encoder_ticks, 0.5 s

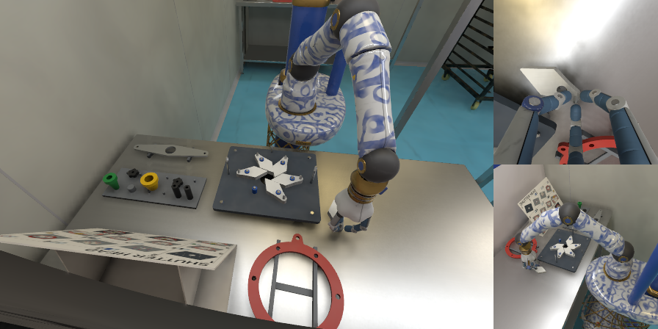R joints -16 45 -1 87 1 48 8, 568 145 30, 0 1 -100, 99 12 0, 17, tips 0 -16 146, 14 8 146, -14 8 147. Torso joints 559. Base. Camera 920 -62 620, -67 -12 -73, -17 99 -1
1863,2560,2038,3039,2063,2594,2137,17,0,-16,146,14,8,146,-14,8,147,559,0,0,2048

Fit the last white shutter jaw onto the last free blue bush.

1863,2560,2038,3039,2063,2593,2137,4,0,-9,147,9,5,147,-7,4,147,559,0,0,2048
